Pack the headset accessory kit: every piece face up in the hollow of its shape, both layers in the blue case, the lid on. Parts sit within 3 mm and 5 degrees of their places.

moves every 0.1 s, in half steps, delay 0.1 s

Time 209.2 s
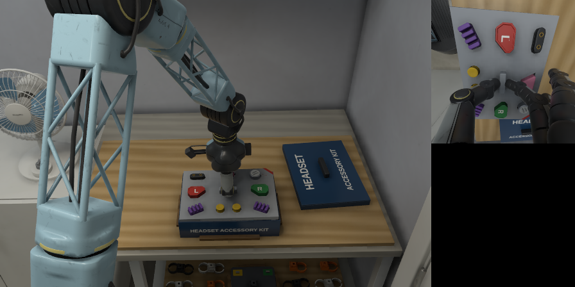C539 R501709459503600506502494600007t500482675i530600675m500513678r470600675e458551393

R503512503495500504500
R503510503
R503508501497500503500
hold
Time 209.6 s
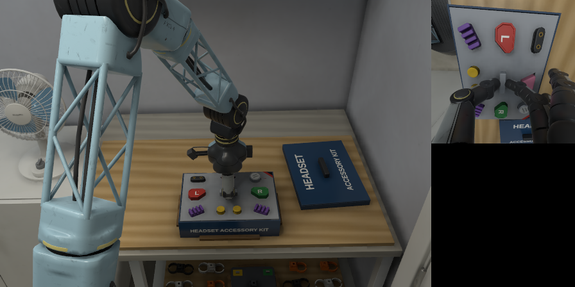C539 R501712459501600503502497600007t500482675i530600675m500513678r470600675e459553396

hold
R500498500
hold
R500500500
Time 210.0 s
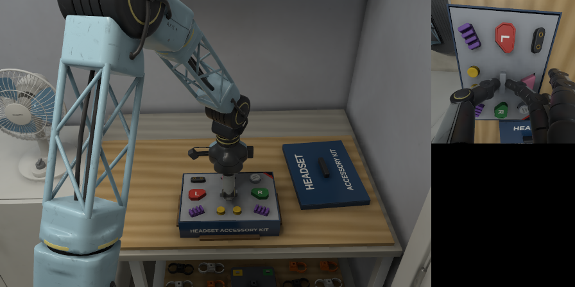C539 R501713459500600502502498600007t500482675i530600675m500513678r470600675e460554397

R500508500
R500516500
R500522500e499512520
R500520500e498512518
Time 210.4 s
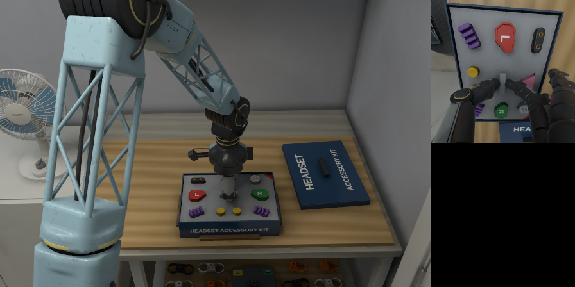C539 R501714459500600502502498600007t500482675i530600675m500513678r470600675e461554398

R500512500e500508511
Re500504504
R500502500
R500500500497500499500
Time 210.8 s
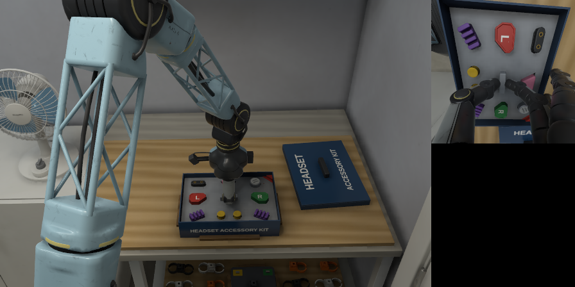C539 R501717460500600503502497600007t500482675i530602673m500513678r470602673e460556400

hold
hold
R500502500t500514495i500498501m500478490r500498501
Rt500505498i500499500m500492497r500499500
